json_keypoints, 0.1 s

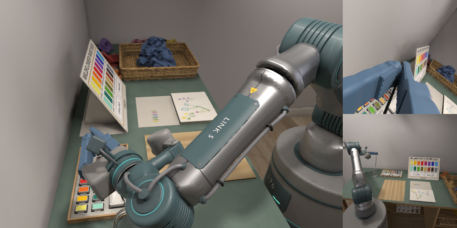R 728 104 324, 45 -88 -14, -85 -47 23, 1. Base. Camera 654 554 671, -16 -82 -55, -98 17 4
{"arm": {"points": [675.1, 210.5, 341.7, 737.4, 109.3, 322.0, 719.6, 99.5, 326.9]}, "base": [0.0, 0.0, 0.000]}

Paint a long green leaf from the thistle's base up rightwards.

{"arm": {"points": [654.1, 166.4, 345.0, 712.6, 63.6, 322.2, 695.3, 54.7, 327.4]}, "base": [0.1, 0.0, 0.000]}
